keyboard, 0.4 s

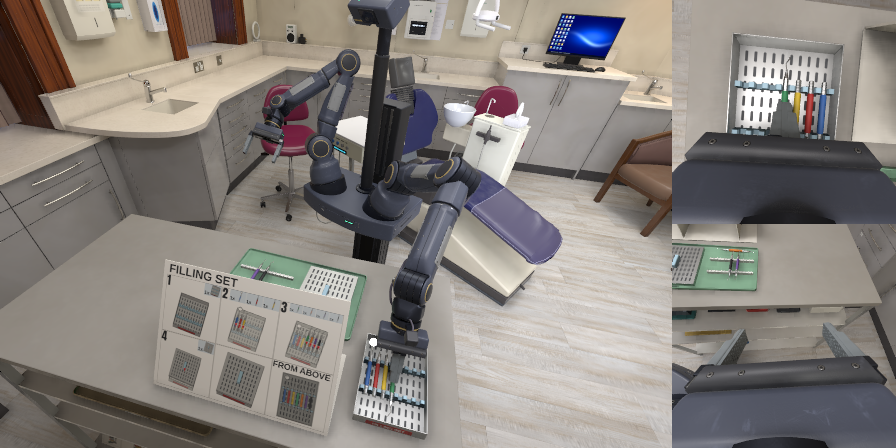R -271 524 1129, -30 64 -71, -95 -15 26, 110. L 174 722 374, -11 88 -46, -97 0 23, 0. Base. Camera 758, 3 60 80, 100 -5 0

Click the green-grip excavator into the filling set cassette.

R> s1 L> r16
